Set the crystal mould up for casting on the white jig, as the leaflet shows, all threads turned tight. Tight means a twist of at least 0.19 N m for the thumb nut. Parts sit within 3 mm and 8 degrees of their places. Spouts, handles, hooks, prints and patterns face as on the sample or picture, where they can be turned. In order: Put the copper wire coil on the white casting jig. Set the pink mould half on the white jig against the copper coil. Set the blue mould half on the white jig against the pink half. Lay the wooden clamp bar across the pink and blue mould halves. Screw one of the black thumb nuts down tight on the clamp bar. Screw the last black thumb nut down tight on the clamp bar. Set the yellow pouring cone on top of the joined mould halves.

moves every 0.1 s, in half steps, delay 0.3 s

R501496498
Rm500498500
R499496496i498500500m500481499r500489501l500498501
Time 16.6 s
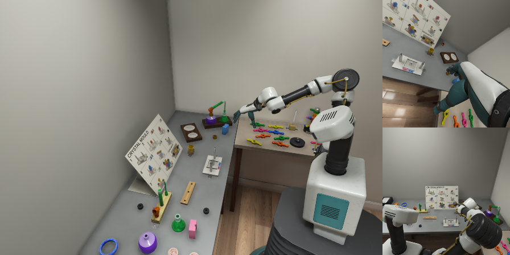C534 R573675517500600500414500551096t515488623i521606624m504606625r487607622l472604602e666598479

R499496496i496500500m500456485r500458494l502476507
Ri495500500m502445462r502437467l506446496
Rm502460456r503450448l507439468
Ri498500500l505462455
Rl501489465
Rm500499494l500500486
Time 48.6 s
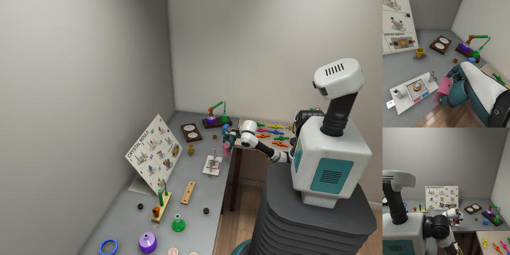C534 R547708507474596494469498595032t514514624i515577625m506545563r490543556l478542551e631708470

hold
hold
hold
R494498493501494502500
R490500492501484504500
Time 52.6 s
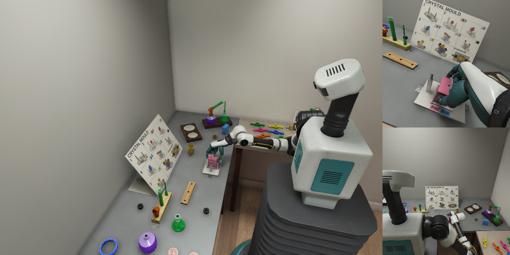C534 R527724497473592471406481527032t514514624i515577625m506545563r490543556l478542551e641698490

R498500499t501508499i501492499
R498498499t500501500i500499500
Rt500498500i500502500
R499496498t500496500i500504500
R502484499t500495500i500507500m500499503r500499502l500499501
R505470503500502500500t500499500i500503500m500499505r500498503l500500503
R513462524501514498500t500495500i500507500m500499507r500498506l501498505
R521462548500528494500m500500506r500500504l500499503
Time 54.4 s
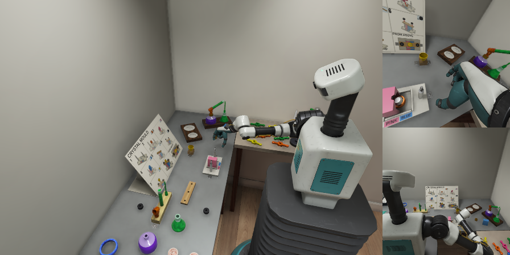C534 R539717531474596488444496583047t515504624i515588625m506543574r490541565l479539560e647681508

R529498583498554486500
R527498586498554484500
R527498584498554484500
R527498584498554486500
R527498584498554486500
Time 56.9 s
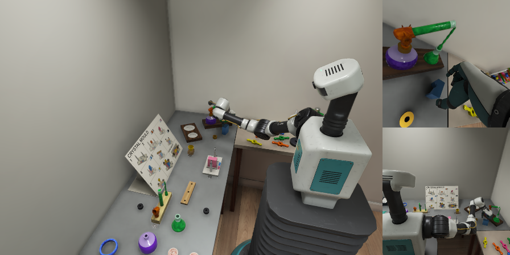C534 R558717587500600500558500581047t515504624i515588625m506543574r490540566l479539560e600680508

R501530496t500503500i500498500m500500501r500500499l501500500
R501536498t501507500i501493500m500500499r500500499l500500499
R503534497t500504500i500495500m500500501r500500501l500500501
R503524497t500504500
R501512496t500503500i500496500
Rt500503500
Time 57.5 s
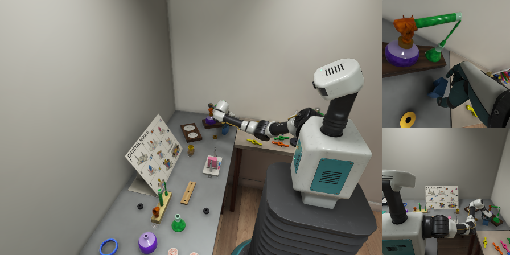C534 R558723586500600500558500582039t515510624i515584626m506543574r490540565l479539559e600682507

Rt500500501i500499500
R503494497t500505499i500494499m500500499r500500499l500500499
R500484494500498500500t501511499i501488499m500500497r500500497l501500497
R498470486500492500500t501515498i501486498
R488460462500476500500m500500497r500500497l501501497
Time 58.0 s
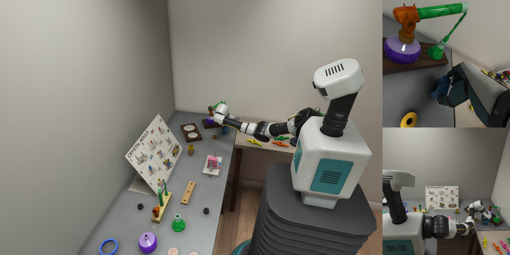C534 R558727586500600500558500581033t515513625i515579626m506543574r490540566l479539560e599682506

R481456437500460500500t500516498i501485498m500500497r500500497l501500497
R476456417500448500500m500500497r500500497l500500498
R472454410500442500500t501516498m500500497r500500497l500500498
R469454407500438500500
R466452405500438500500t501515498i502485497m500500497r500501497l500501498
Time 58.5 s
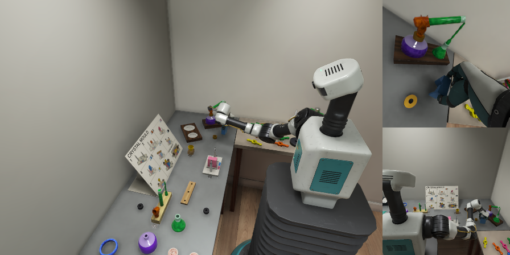C534 R554718575500600500536500593031t515515624i515577626m506544569r490540561l479539555e611687506

R466452405498438501500
R467454407498440501500t501514498i502486498m500500497l500501498
R467454407498438501500t501515498i501486498m500501497r499501498
R466454405500438500500
R466454405500438500500
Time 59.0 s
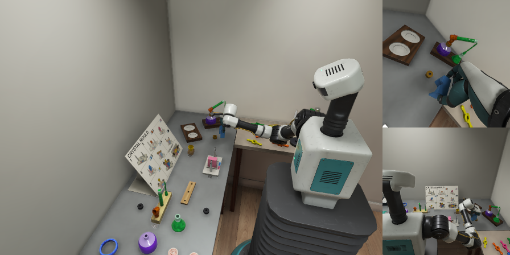C534 R546707552500600500483500598031t515514624i515577625m506544565r491541558l479540552e623688505

R466458405498438501500t501516498i501485498m500501499r500502499l500501499
R467464407498438501500
R465468406500438500500
R465476406500438500500t501514498i502486498
R465486406500440500500t501512498i502487498
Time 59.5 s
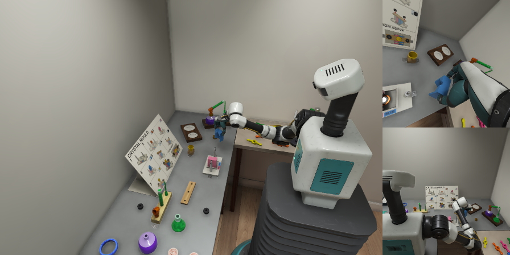C534 R538697528500600500434500575031t515515624i514577626m506545562r490543556l478542551e624690504

R469510415498446501500t501511498i502488498
R474534426498452501500
R483544451500468500500t501514498i501487498
R491538475500486500500t501516498i501486497
R497524490500496500500
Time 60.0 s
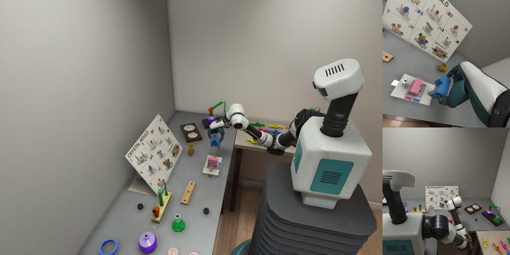C534 R530698506500600500406500533032t515514624i515577626m506545562r490543556l478542551e615699491

R501510496
R499502498t501516498
R499498498
hold
hold
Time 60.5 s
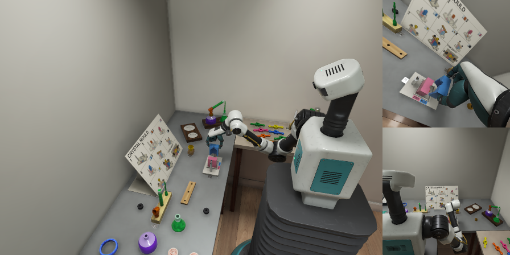C534 R529705503500600500404500527032t515514624i515577625m506545562r490543556l478542551e616702485

R501502502498498501500
R500508506
R500524506498498501500
R498536501
R499546496
R498548494
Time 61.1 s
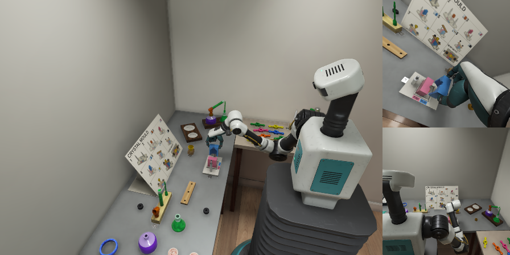C534 R529706505500600499403500526032t515514624i515577625m506545562r490543556l478542551e619701487

R499546496501500502500
R501540496
R501528496
R499520496
R499512498
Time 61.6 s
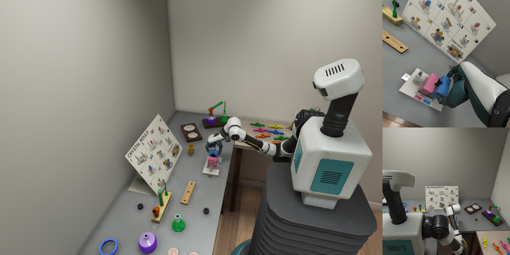C534 R529717504500600499403500526032t515514624i515577625m506545562r490543556l478542551e622704482

R499510498
R499504498
hold
hold
hold
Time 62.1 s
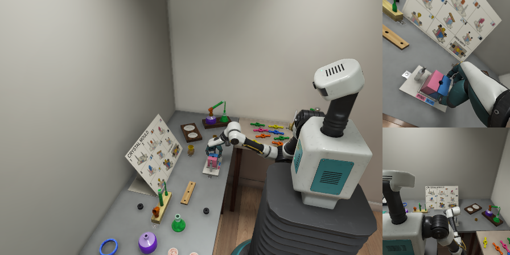C534 R529724504499600499403499526032t515514624i515577625m506545562r490543556l478542551e624706479

R499498498
R499500498
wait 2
Rt500508499i501493499
R499498498t500499500i500499500
Rt500498500i500502500
R499496498t500496500i500504500
R499486498t500495500i500506500m500499503r500499502l500499501
R496472499t500499500i500502500m500499505
R480460510506502500500t500502500m500498507r500498506l501498505
R463458522512504497500m500499507r500499503l501499504
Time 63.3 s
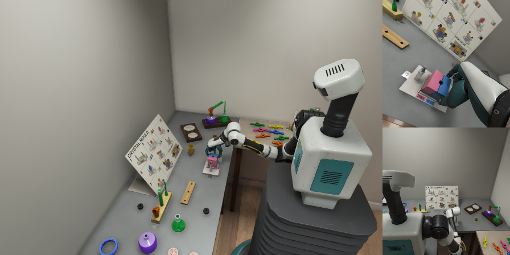C534 R529724504499600499403500526037t515511624i515580625m506545562r490543556l478542551e623705479

R443472534519506495500m500500505
R429488544523506494500r500500502l500500502
R427498544525506493500
R434498540524506496500m500500501l500500502
R450498530520504497500r500500502
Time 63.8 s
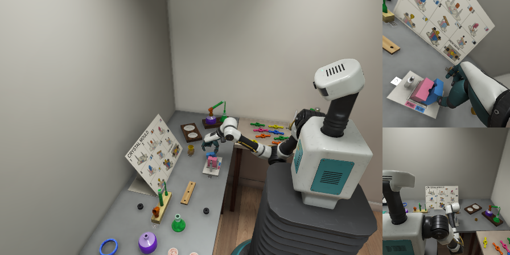C534 R520716510501600508404499529036t515512624i515581625m506544572r490541560l478540555e606705476

R468498519512504499500m500500502r500500502l500500502
R484498510508502500500r500500502
R495498503
R500496500502500499500r500499501l501500501
Rr500499501
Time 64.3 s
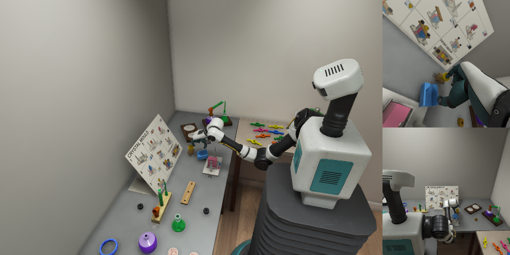C534 R507716519506597522405498532035t515512624i515581625m506544573r490541564l478540558e593702471

Rr500499501
hold
hold
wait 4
R503496497 B500502500
B499509500
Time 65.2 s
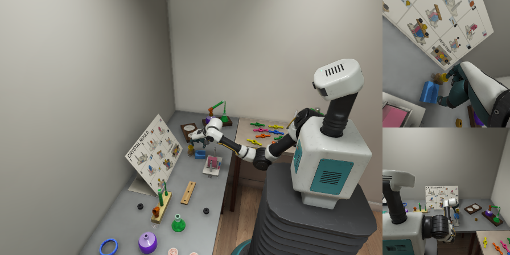C534 R506716520506597524405498532035t515512624i515581625m506544574r490540566l479539559e592702471

B497518500
B496528500
R499492490 B495537500
B494545500
B492551500
B492556500
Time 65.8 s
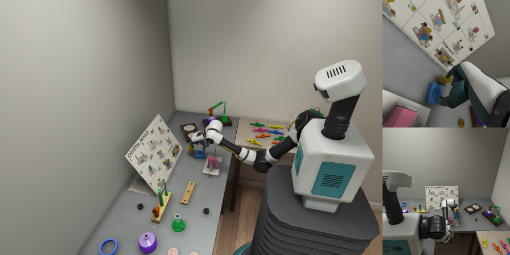C534 R506717511506597524405498532035t515512624i515581625m506544574r490540566l479539559e590702459

B491560500
B491561500
B491561500
B492560500
B492557500
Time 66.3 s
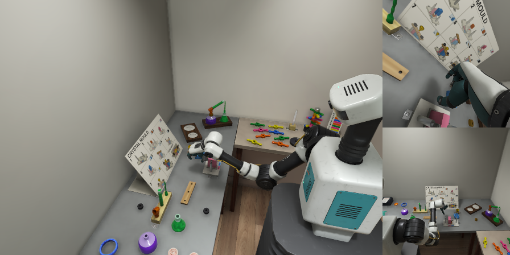C534 R502716485506597524405498532035t515512624i515581625m506544574r490540566l479539559e588702435

B493552500
B493547500
B494539500
B496530500
B497521500
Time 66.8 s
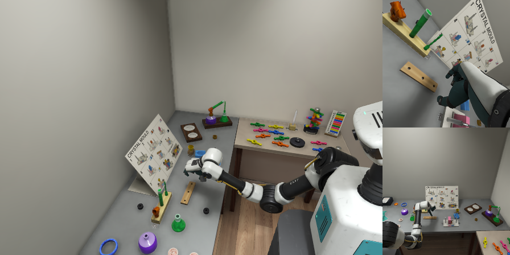C534 R498716450506597524405498532035t515512624i515581625m506544574r490540566l479539559e584702400

B498512500
hold
hold
hold
hold
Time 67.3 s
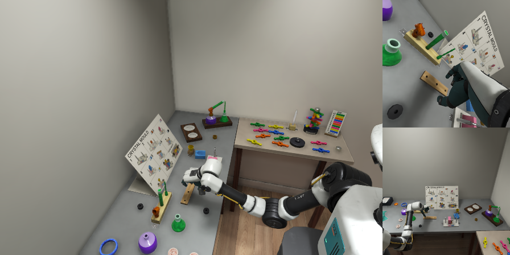C534 R497716438506597524405498532035t515512624i515581625m506544574r490540566l479539559e583702389

hold
hold
hold
hold
hold
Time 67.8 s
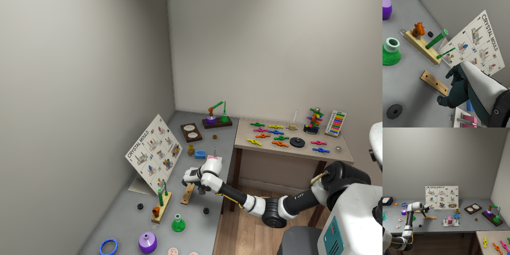C534 R497717438506597524405498532035t515512624i515581625m506544574r490540566l479539559e583702389

R493506506504500499500
R485518512505498497500
R475536523509498494500
R471548531512498493500
R478544527511498495500
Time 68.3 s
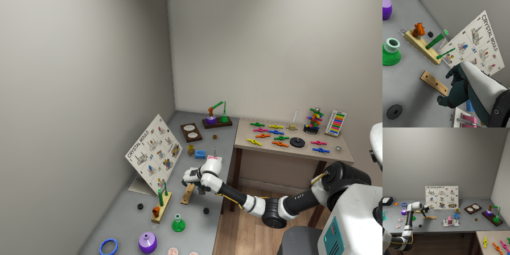C534 R497717439506597525405498532035t515512624i515581625m506544574r490540566l479539559e582702389

R488532516
R496516507
R501506502502500501500
hold
hold
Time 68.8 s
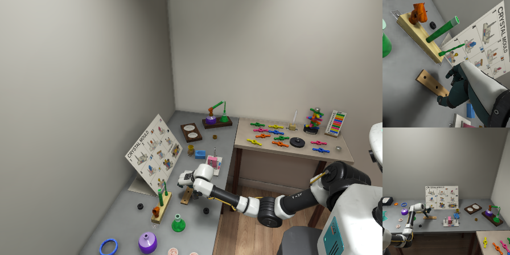C534 R491728446510594532405500531035t515512624i515581625m506544574r490540566l479539559e578699389

hold
R502506501t500502500i500498500
R503518503t501507500i501493500m500500499r500500499l500500499
R506530507t500502500i500498500m500499500r500500501l500499500
R504534507t500507500i500493500m500500498r500500499l500500499
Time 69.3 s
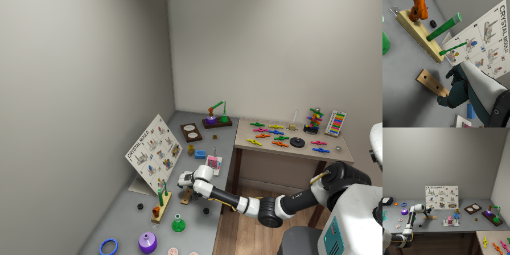C534 R491729446510594533405499531035t515512624i515581625m506544574r490540566l479539559e578700389

R503532505t500508500i500496500m500500501r500500501l500500501
R503524503502500499500t500504500i500496500m500500501
R502512501t500503500i500496500
Rt500503500i500496500
Ri500496500
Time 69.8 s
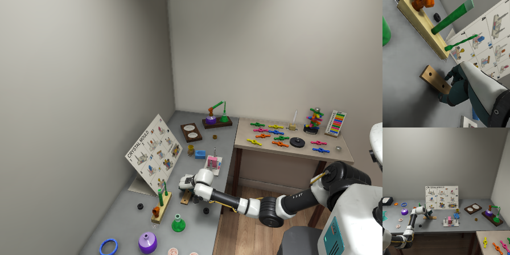C534 R491738448510594533405500531022t515522624i515573625m506543574r490540566l479539560e580700390

Rm500500499r500500499l500500499
R501486498t501509498i501491498m500500497r500500497l500500497
R502468499t501514497i501487497l501500497
R506438509500500500500t501511498i501489498m500500497r500500497
R515416517t501506499i501494499m500500497r500500497l501501498
R527410532t500504499i501496499m500500497r500500497l500500498
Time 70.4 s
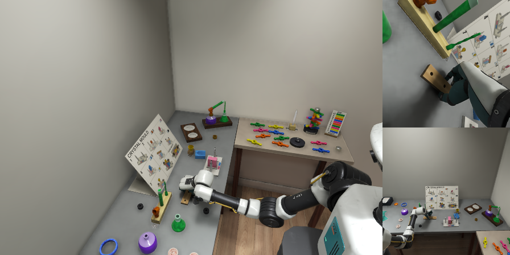C534 R491737448511594533405500531019t515523624i515571625m506543572r490540564l478539558e579700390

R540420547m500500497r500500497l500500498
R548434562500498500500m500500497l500500498
R554446570t500506499i500494499r500501498l500501498
R558460576500498500500
R560470577500498500500m500501499l500501499
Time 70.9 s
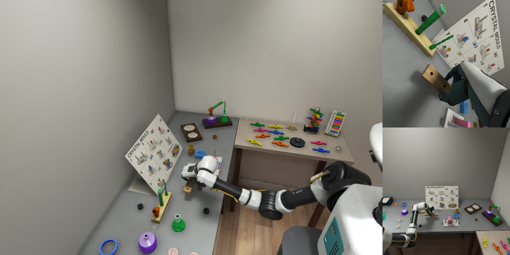C534 R498718457510594533405500531020t515522624i515571625m506543568r490540560l479540555e584697402

R560476577r499501499
R562478579500498500500
R560480579
R561482581500498500500
R558484576
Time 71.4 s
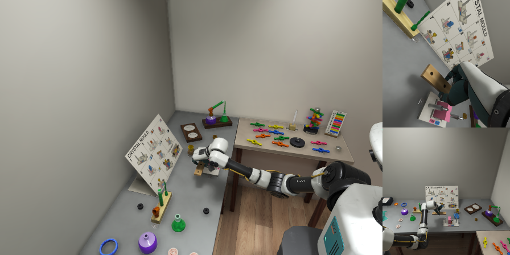C534 R512710477510594533404500529020t515522624i515571625m506544566r490541558l478541553e600688422

R553488567500498500500
R537500546
R522510527
R509510510
R504504501
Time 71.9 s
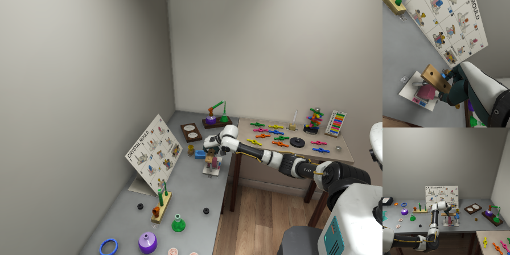C534 R527708497509594533404500527020t515522624i515571625m506544566r490541558l478541553e613675435

hold
hold
hold
R498504499500498500500
R496514499
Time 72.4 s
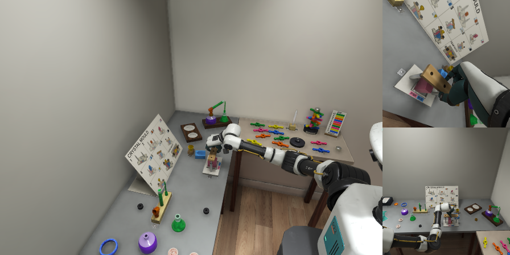C534 R528710499509594533404500527020t515522624i515571625m506544566r490541558l478541553e614675435

R498524499502498499500
R499528498
R501526498
R501516498
R501512498
R501510496
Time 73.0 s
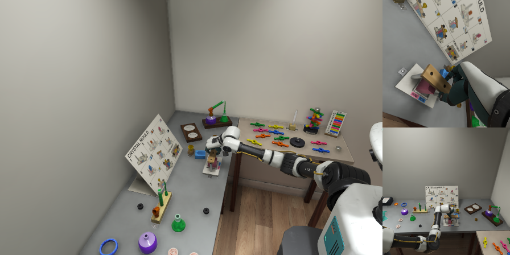C534 R528716499509594534403500526020t515522624i515571625m506544566r490541558l478541553e612678432

R501506498t500507499i501494499r500501500
R501506498t501508499i502492499m500500499r500501499l500500499
Rt501507499i501494499m500501498
Rm500500499
Rt501509499i501493499m500500499
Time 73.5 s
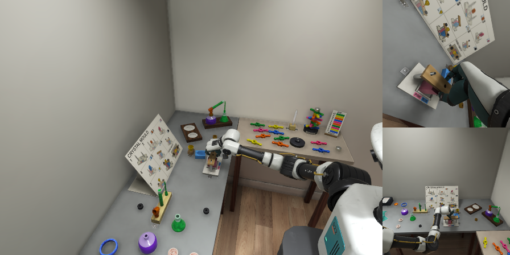C534 R528719499509594534403500526020t514522624i515571625m506544566r490542558l478541553e612679432

R501492498t501511498i501490498r500501499
R499478498t501512498i501489498l500501499
R500462500t501510498i501490498m500501499
R499450498t500506499i501495499
R492450486m500500501l501500501
R476452463r500499501l501499501
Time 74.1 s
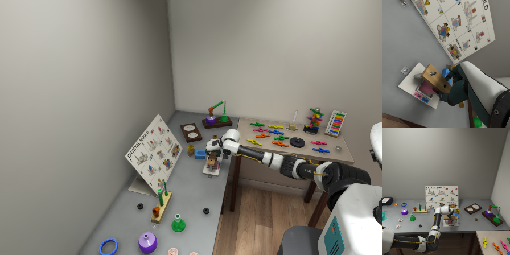C534 R528718499509594534403500526020t515523624i515571625m506545564r490543557l478541552e612679432

R457468441i501494499
R444494422
R436516414
R433522412
R435524412
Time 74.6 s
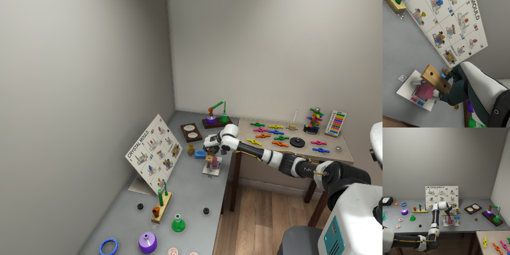C534 R523707493509594534403500526020t515523624i515571625m506545564r490542557l478541552e609678432

R437526413
R437532413
R438538417
R442550422
R451562432
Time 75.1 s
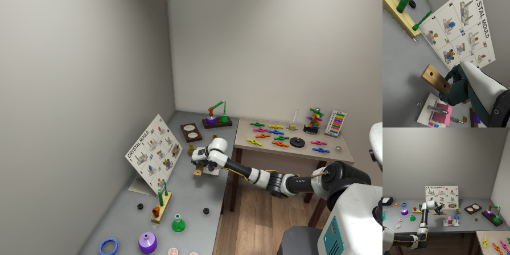C534 R505714469509594534403500526020t514523624i516571625m506545564r490542557l478541552e588694410

R463570448
R479568468t501506499i500494499m500500501l500500501
R494560485
R500546494
R501530496
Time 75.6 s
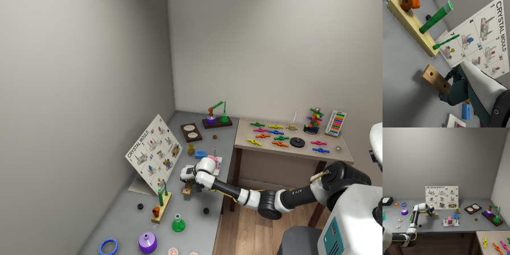C534 R492730452510594534403501526020t515523624i516571625m506545564r490542557l478541552e579699394

hold
Rt502507499i501494499
R502502499t502508499i501492499m500500499l501500499
Rt503510498i502491498m500500498r500501499
Rt502508499i501493499m500500499l500500499
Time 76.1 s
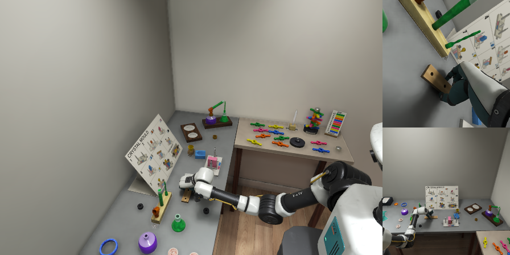C534 R491738451509594534403500526020t514522624i515571625m506545565r490542557l478541553e579699392

Rt500503500i500498500r500500499l499500500
R502500499t500499500i500502500m500500501r500499501l500500501
Rt500497500i500504500l500500501
R502498499t500494500i500505500m500500501
R503486495t501493500i500506500m500499505r500500503l500500502
R503472495t501493500i500506500m500500506r500500504
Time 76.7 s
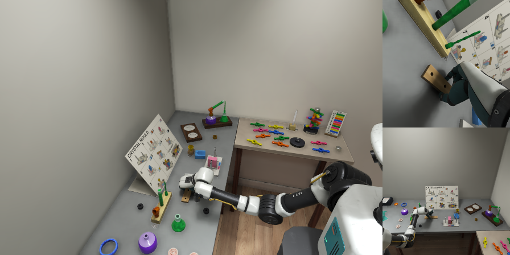C534 R491738451509594534403500526022t514521624i515573625m506545565r490542558l478541552e579699392

R507456502498508501500t501498500i500503500m500500506l501498504
R512446515496516501500t500495500i500505500m500500505r500500503
R520452530495524503500t500490500i500510500m500499503l500500503
R526464536492528502500m500499502r500500502l500500502
R527474540490530503500r500500502
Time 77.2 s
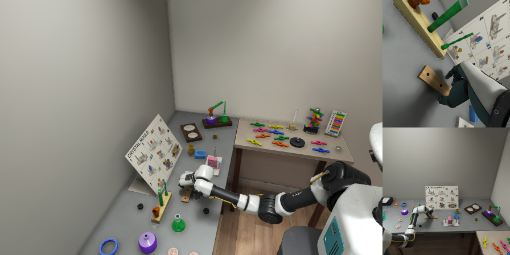C534 R492732452511594532405500531033t515514624i515580625m506544572r490542562l478539556e579699394

R524476535490526503500l501500501
R517482526494520502500r500499501l501500501
R512486515496514501500r500499501
R508490506
R504494501r500499501
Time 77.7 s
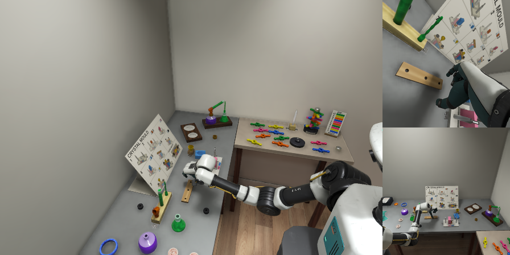C534 R498725461515596522414501552046t515504624i515589625m506543574r490541565l479539559e580696401

R502496499
R502496499500502500500
hold
R501496498
hold
B503497500
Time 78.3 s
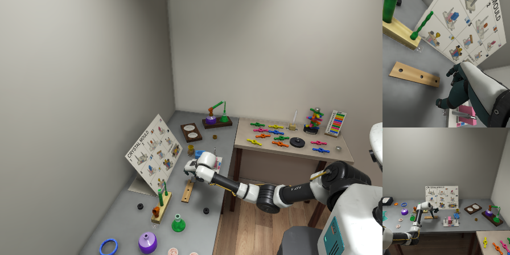C534 R499725463515597520416502555047t515504624i515589625m506543574r490540566l479539559e580695402

B511489499
B522479498
B531470498
B536464498
B536465498
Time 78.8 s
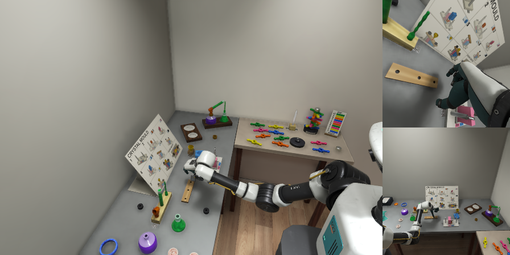C534 R497723467515597521417501555047t515504624i515589625m506543574r490540566l479539559e577695407

B531470498
B521479499
B509491500
hold
hold
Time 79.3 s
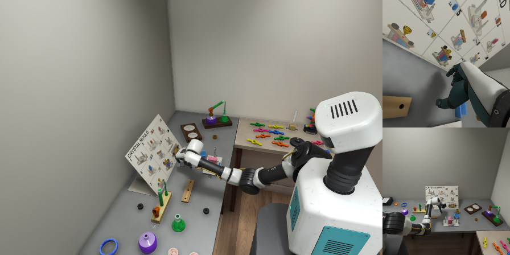C534 R484726491516597520417502556047t515504624i515589625m506543574r490540566l479539559e565695428

hold
hold
hold
hold
hold
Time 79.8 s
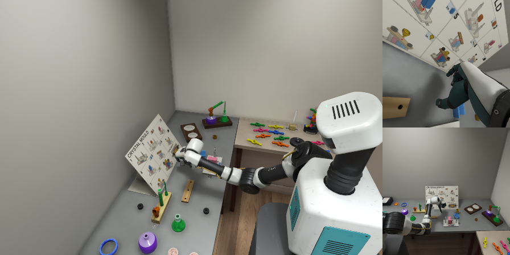C534 R485724489515597521417501556047t515504624i515589625m506543574r490540566l479539559e565695428

hold
hold
hold
R506498507499508502500
R515498517499516504500
